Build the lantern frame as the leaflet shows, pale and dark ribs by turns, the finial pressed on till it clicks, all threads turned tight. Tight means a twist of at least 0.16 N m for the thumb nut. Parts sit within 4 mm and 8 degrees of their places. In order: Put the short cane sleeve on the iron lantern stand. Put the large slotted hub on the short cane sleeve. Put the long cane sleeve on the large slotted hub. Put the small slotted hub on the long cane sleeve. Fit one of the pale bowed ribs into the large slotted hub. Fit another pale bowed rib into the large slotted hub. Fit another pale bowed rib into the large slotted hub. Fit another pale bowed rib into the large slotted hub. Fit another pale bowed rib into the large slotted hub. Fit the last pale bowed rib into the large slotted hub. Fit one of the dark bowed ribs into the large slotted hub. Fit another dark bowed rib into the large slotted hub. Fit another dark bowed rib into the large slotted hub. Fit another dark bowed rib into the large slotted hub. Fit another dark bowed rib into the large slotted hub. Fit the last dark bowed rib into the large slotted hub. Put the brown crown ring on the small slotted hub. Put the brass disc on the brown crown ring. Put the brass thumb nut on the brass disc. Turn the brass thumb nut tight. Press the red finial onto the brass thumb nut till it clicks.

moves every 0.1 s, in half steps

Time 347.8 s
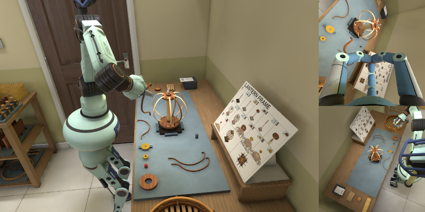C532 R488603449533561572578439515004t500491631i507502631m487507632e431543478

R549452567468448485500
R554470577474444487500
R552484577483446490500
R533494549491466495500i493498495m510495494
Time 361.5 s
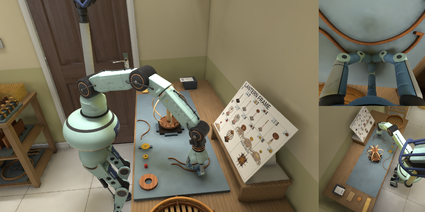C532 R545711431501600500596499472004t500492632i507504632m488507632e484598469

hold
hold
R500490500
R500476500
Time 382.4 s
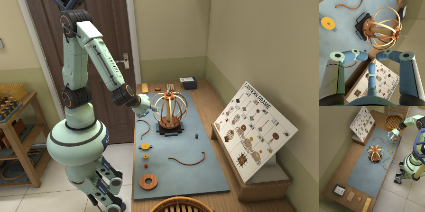C532 R490642470538568563570434529023t500481632i517509633m483510632e421537472

B481463500
B481463500
B482464500
B483467499
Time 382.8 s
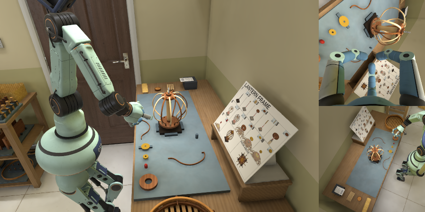C532 R482642451538568563570434528023t500481632i517509633m483510632e414537455

B484470499
R500500504498500500500 B485472500
B487476500
B490480500
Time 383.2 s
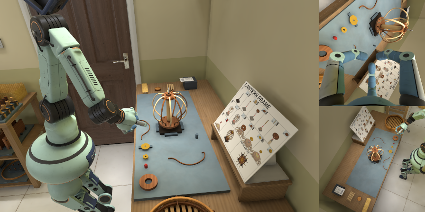C532 R476642439538568563570434529023t500481632i517509633m483510632e408537443

B492484500
B494489500
B497494500
hold
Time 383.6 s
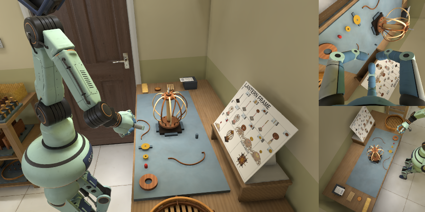C532 R474642435538568563570434529023t500481632i517509633m483510632e405537437

hold
R516512502499500510500t500498500i501501500m499501500
R532526501500498520500
R553542502499498532500
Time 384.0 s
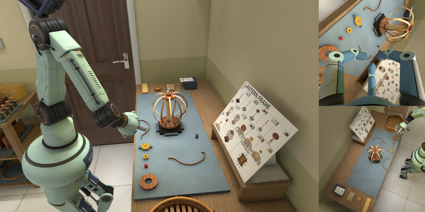C532 R479646436530572563576442530025t500479632i518510633m482510632e410538436

R569554507494502541500
R579562510489506543500
R583566509484508540500
R583568509480514536500
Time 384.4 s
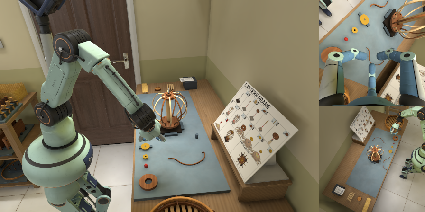C532 R495660438508583555591472530026t500479632i518510633m482511632e429549432

R581568509475518533500
R581568509473522529500
R581568509471526525500
R581568509468530519500
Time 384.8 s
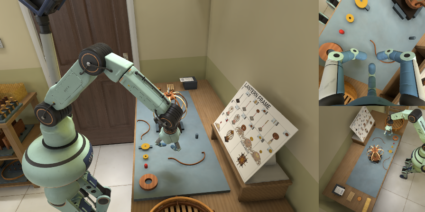C532 R511674439496592539598496520026t500479632i518510633m482511632e446563435

R579568508467532514500
R579568508469534509500
R579568510468534505500
R577566510470536499500
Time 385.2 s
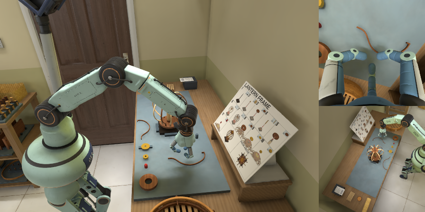C532 R530691441495599515599507492026t500479632i518510633m482511632e460579441

R571562509471534495500
R555546504477528494500
R536532502485520494500
R518516500493510495500
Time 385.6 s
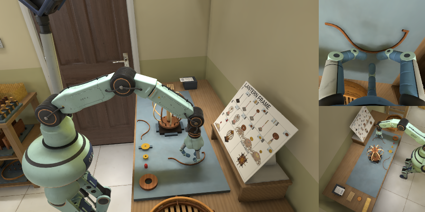C532 R540700442499600501596501473026t500479632i518510633m482511632e466591446

R506506499
R502500500498502498500
hold
hold
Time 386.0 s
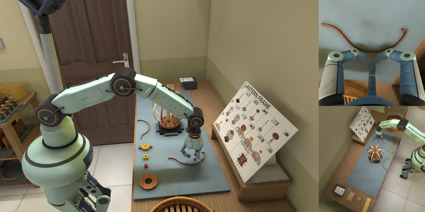C532 R541700442500600500596500472026t500479632i518510633m482511632e467592446

hold
R500518498
R500534498
R500540498
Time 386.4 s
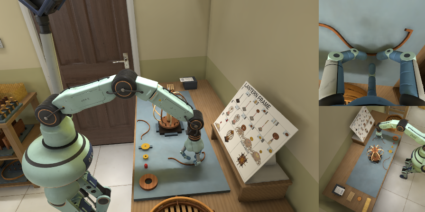C532 R541705442500600500596500472026t500479632i518510633m482511632e467594446

R500538500
R500532500
R498526500
R500514500
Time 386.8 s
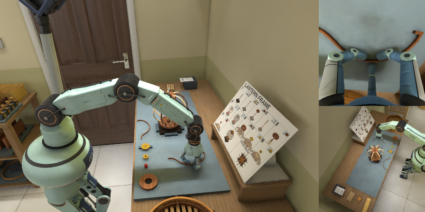C532 R541711441500600500596500472026t500479632i518510633m482511632e469599446

hold
hold
Rt500505500i496498500m504498500
hold
hold
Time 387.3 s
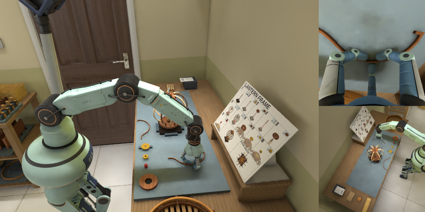C532 R541711441500600500596500472020t500482632i515509632m484509632e469599446

Rt500504500i496498500m504498500
Rt500503501i496498501m503498501
Rt500503501m503498501
Rt500504500i496498500m504497500
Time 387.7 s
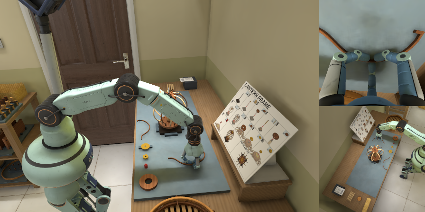C532 R541711441500600500596500472011t500486633i511507633m488507633e469599446

Rt500504500i496497500m504497500
Rt500505500i496497500m499500500
Rt500505500i495498500m499500500
Rt500499500i495498500
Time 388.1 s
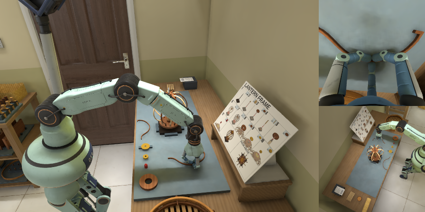C532 R541711442500600500596500472005t500491633i508504633m488507633e469599446

Rt500500499i499500499m502499499
Rt500502498i497498497m506497497
Rt500506496i493497494m509495494
Rt500507496i491496493m510495494
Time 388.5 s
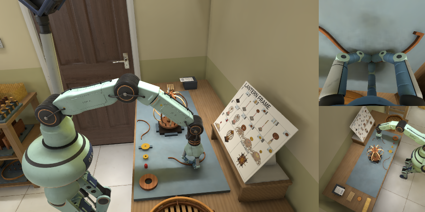C532 R541711441500600500596500472004t500491632i507503632m489506632e469599446

hold
hold
R500490500
R500474500m509494494
R500454502500498498500
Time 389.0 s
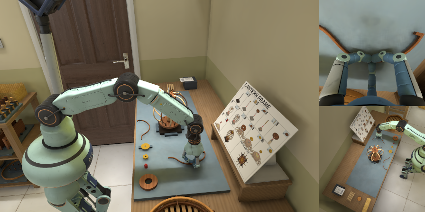C532 R541709441500600500596500472002t500492632i506502631m489507632e468597446

R505438508500494498500
R517428528499482494500
R530426551499468488500
R537426564498460484500
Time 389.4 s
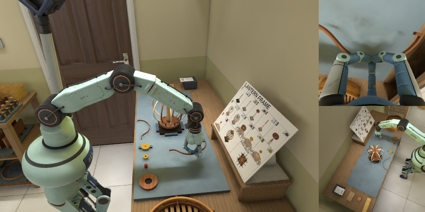C532 R544694447505600500599495485002t500492632i506502631m489507632e465588449

R540428570496458482500
R542428570496458482500
R542430570496458480500
R542428570496458480500
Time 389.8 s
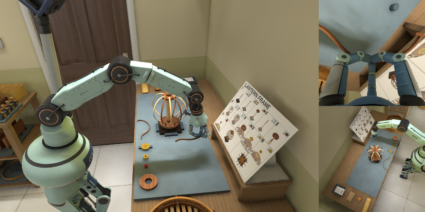C532 R554678463519598501597481517002t500492632i506502631m489507632e462582457

R540430570496460480500
R542430570494460479500
R540432570493460477500
R542430570493460477500
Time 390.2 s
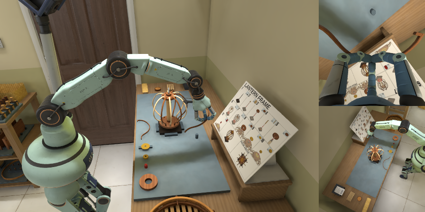C532 R562665476531595504585470543002t500492632i506502631m489507632e459578463

R542434574492462477500
R537446583490460477500
R530456589490458479500
R520468598490458481500
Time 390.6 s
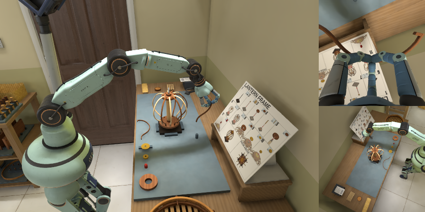C532 R571651496546588510559461571002t500492632i506502631m489507632e459579469

R513480605488458481500
R509492606488460483500
R507496606488460483500
R505500608488460483500
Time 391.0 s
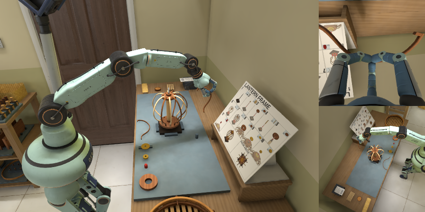C532 R573648519553583518529463588002t500492632i506502631m489507632e459584479

R501500606488460481500
R489502606488460483500
R477500603486460485500
R460498597485460488500
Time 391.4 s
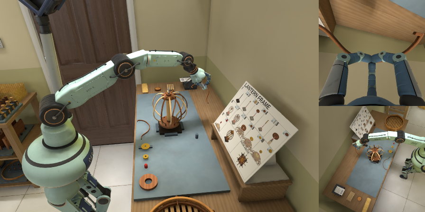C532 R571647542556579526497470595002t500492632i506502631m489507632e458590488

R447500592483460490500
R437500585483460492500
R436500575483464494500
R458498545490478497500
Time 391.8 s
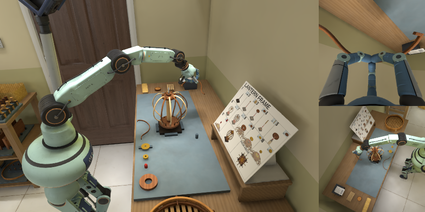C532 R559647559553579531471482594002t500492632i506502631m489507632e452586495

R485500514
hold
hold
R469500533494482497500
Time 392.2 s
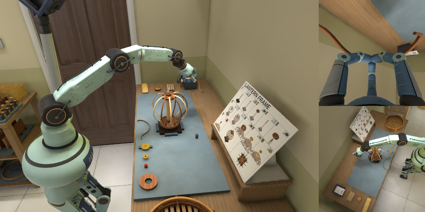C532 R556647563552579532465486592002t500492632i506502631m489507632e451585495

R437500567485466494500
R417498573481460492500
R410498562481458492500
R404498542481460496500
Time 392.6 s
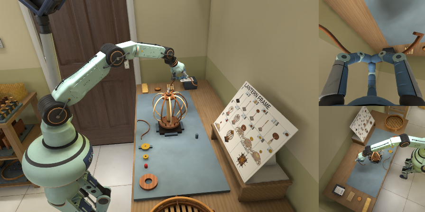C532 R539647577547581536440499580002t500492632i506502631m489507632e444579500

R398500529480460498500
R395500517480460498500
R394500507480460498500
R394500503480460498500
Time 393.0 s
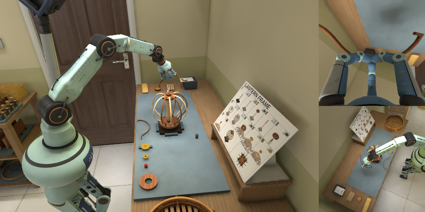C532 R517647581538585537419512557002t500492632i506502631m489507632e434567499

R392504501480460498500
R395516497479458496500
R402530488480458498500
R411548477478460500500
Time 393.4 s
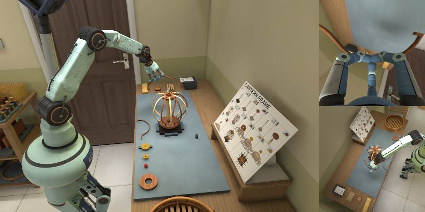C532 R494651580530589534406521528002t500492632i506502631m489507632e425558497

R422560466476460503500
R435572459476464503500
R445578456476466505500
R449582455479468506500
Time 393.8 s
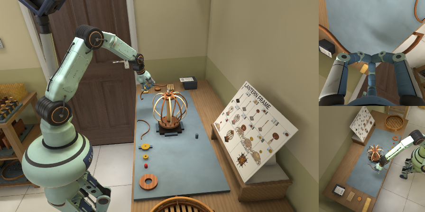C532 R478666571521595525403522497002t500492632i506502631m489507632e423557497

R449582455479468506500
R449584455479466506500
R451582455481466506500
R451582455481468508500
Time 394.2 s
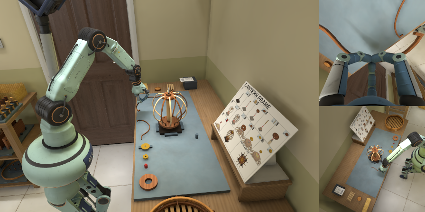C532 R468682562513598516405517473002t500492632i506502631m489507632e425561501

R449582455481468510500
R451582457483466510500
R456574460485470510500
R465556470489478507500
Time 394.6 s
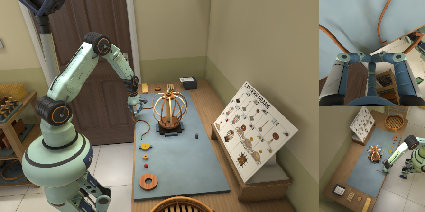C532 R456702551503600503416504446002t500492632i506502631m489507632e428567506

R478536480492484505500
R487520487496490502500
R495508494
R498502498
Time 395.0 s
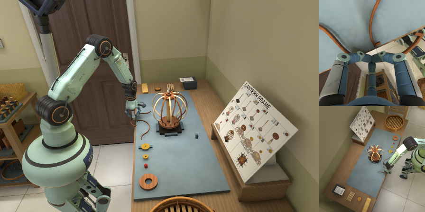C532 R453707548500600500420500440002t500492632i506502631m489507632e429570508

R500500500
hold
hold
hold
R500508500498498496500
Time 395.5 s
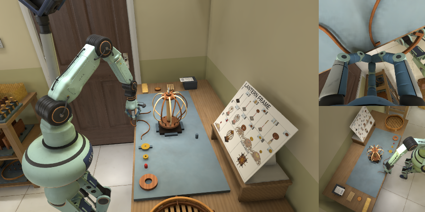C532 R453707548501600500420501440002t500492632i506502631m489507632e429570508

R500518502497494492500
R498520504499496494500
R498516502500498496500
R500510500
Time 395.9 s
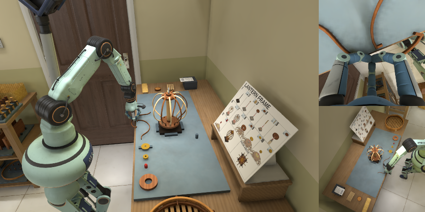C532 R453711548505600499422503438002t500492632i506502631m489507632e428572511

Rt500504497i494498496m507496496
Rt500501499i498499499m503498499
Rt500499500i501500500m499500500
Rt500497500i503502500m497502500
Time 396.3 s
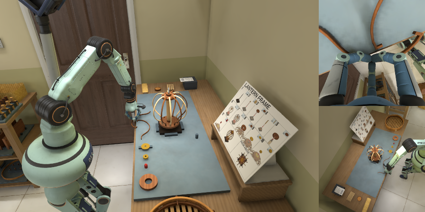C532 R453711548505600499422503437004t500491632i507503632m488507633e429573511

Rt500495500i504503500m496503500
Rt500489500i510506500m491506499
Ri509506501m493504500
Rt500493501m498501500
